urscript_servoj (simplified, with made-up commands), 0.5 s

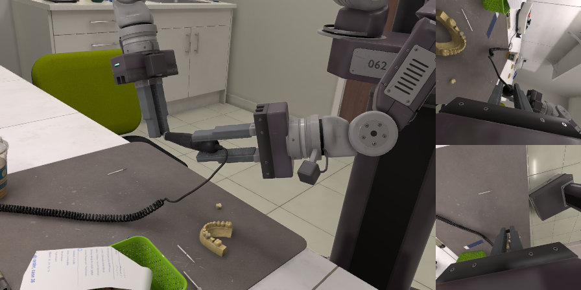R joints 48 62 70 21 60 49, 414 -458 113, 12 33 -94, -94 33 0, 11. L joints -39 83 67 133 54 -66, 459 -340 129, 21 -95 -25, 9 -23 97, 26. Torso joints 700. Camera 966 -87 393, -83 -37 -42, -44 90 7
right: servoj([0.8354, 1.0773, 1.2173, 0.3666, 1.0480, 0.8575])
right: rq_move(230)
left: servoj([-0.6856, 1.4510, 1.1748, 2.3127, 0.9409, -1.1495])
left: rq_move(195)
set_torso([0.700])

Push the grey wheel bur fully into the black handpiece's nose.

right: servoj([0.8396, 1.0836, 1.2097, 0.3708, 1.0532, 0.8518])
right: rq_move(163)
left: servoj([-0.6876, 1.4538, 1.1700, 2.3125, 0.9430, -1.1468])
left: rq_move(255)
